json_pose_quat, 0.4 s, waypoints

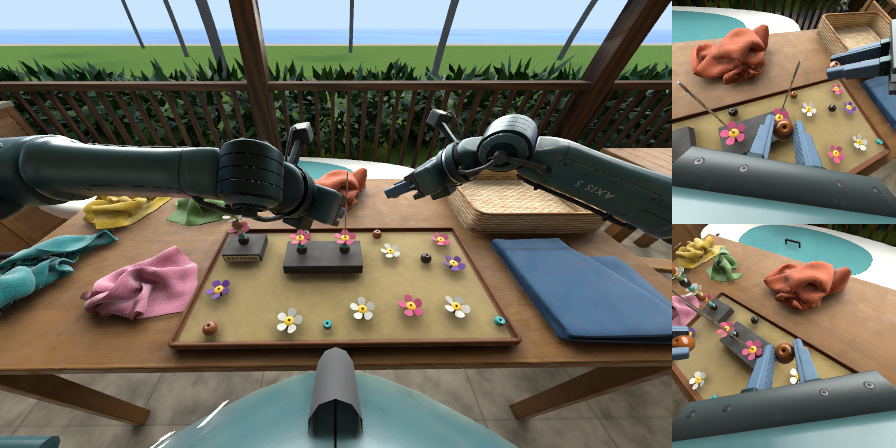R 530 -131 217, 51 52 -68, 72 -70 0, 27. L 452 9 223, 62 -38 -69, -52 -86 0, 27. Base. Head 0 41. Camera 113 0 483, 75 0 -66, 0 -100 0
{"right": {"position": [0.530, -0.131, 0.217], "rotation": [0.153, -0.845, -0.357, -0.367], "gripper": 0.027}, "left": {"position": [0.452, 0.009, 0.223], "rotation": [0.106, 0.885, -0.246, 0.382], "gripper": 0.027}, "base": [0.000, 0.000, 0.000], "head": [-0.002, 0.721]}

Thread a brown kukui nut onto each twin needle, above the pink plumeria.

{"right": {"position": [0.514, -0.064, 0.291], "rotation": [0.139, -0.858, -0.323, -0.374], "gripper": 0.020}, "left": {"position": [0.483, 0.055, 0.296], "rotation": [0.129, 0.868, -0.299, 0.375], "gripper": 0.021}}
